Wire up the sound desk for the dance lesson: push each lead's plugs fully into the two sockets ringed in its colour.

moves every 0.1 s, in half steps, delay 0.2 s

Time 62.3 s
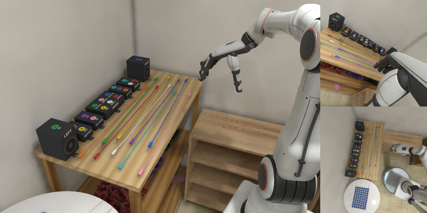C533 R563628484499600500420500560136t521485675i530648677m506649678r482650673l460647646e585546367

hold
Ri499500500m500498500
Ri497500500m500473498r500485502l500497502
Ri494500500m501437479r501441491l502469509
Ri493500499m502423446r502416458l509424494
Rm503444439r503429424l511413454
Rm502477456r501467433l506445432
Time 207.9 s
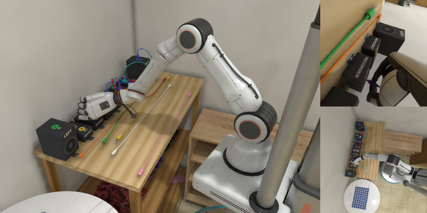C533 R409679507423536553443500418000t525553654i526578657m509564588r485561579l469560572e532573464

R505506497t502511494i502490495
Rt503513493i503488493
Rt503515492i502486492
Rt504517491i503484491
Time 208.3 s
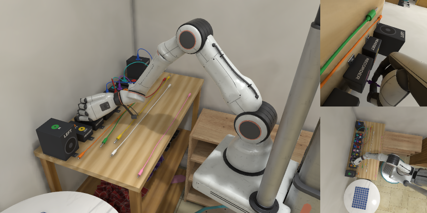C533 R410680507423536553443500418000t524553654i526578657m509564589r485561579l469560572e532573464

Rt504519489i503482489
hold
Ri499481488
Rt505518490
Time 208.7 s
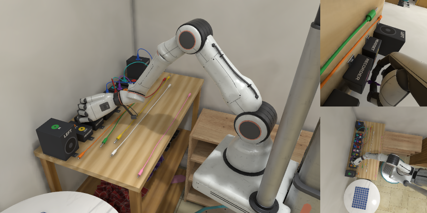C533 R409680507423536553443500418000t524554654i530579658m509564589r485561579l469560572e531574464

hold
hold
hold
hold
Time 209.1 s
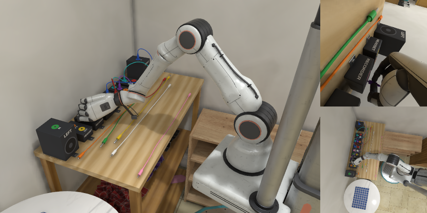C533 R410681507423536553443500418000t523554654i526579657m509564589r485561579l469560572e531574464

R504504501
R506510501t507524485i505477484
R506514501t507525484i505475483
R504518501
R504522501t506526484
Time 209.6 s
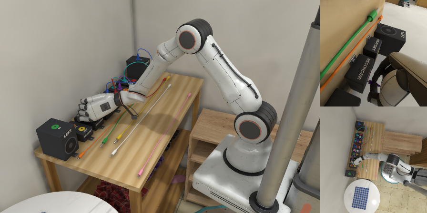C533 R410681507423536553443500418000t524554654i526579657m509564589r485561579l469560572e531574464

R506524501
R506518501
Rt504525484i505474482
hold
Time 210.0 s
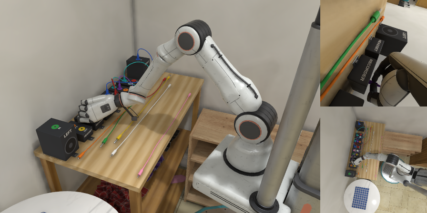C533 R410682507423535553443500418000t524554654i526579657m509564589r485561579l469560572e530575465

hold
R504510499
R501502498
R501498498
R504496499
hold
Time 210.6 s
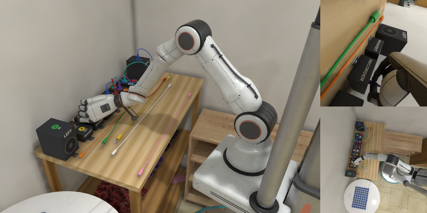C533 R410682507423536553443500418000t524553654i527579657m509564589r485561579l469560572e531575464

Rt504524486i505476484m500500499
Rt504520489i504479487r500501499
Rt504519489i504481488
Rt503515492i503485491m500501498r500501498l500501499
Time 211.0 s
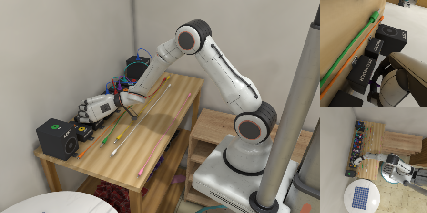C533 R410682507423536553443500418000t524553654i526578657m509564589r485561579l469560572e531574464

Rt502513493i503487492m500501499l500500499
R502496500r500500499
Rt502511493i503488493m500500501r500500501l501499501
Rt502514492i502486492
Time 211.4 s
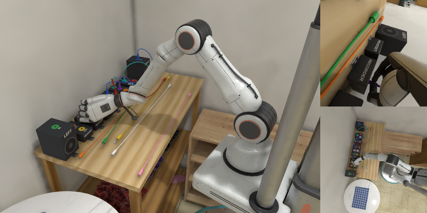C533 R410682507423536553443500418000t524553655i526578657m509565587r486562578l468560571e531574464

Rt502517490i502483490m500499501
Rt503520489i503481488
Rt503522487i503478486
Rt503525485i502476483
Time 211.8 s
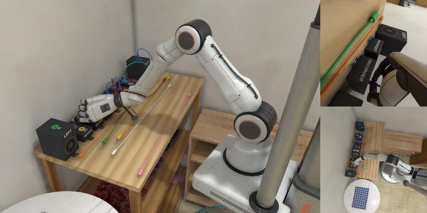C533 R410682507423536553443500418000t524553655i527578657m509564588r486562579l468559572e531574464

R504496501t505526484i505475482
R504494501
hold
R502492500
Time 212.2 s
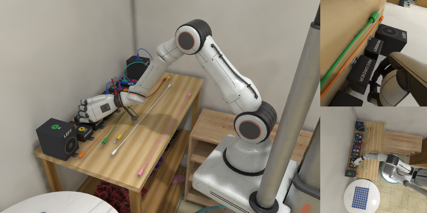C533 R410682507423536553443500418000t524553654i527578657m509564588r486562579l468559572e531574464

hold
hold
hold
hold
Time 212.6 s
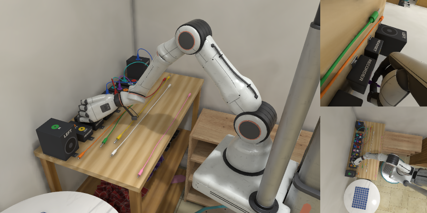C533 R410682507423536553443500418000t524553655i526578657m509564588r486562579l468559572e531574464

hold
R502498500
R504502499
R504508499
R504512501t504525485i505477485
